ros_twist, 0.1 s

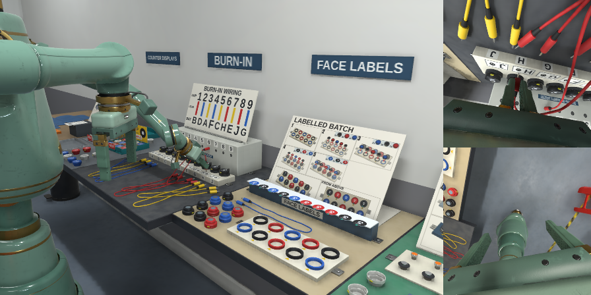R 284 -369 281, -1 1 -100, -54 -84 0, 110. L 650 169 64, 66 24 -71, -34 94 0, 11. Base. Camera 228 -1131 528, 34 90 -28, 93 -36 -1

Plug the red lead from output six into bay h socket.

right_twist: {linear: {x: 0.000, y: 0.000, z: 0.000}, angular: {x: 0.00, y: 0.00, z: 0.00}}
right_gripper: {position: 0.110}
left_twist: {linear: {x: 0.004, y: 0.002, z: -0.023}, angular: {x: 0.00, y: 0.00, z: 0.00}}
left_gripper: {position: 0.000}
cmd_vel: {linear: {x: 0.000, y: 0.000}, angular: {z: 0.00}}
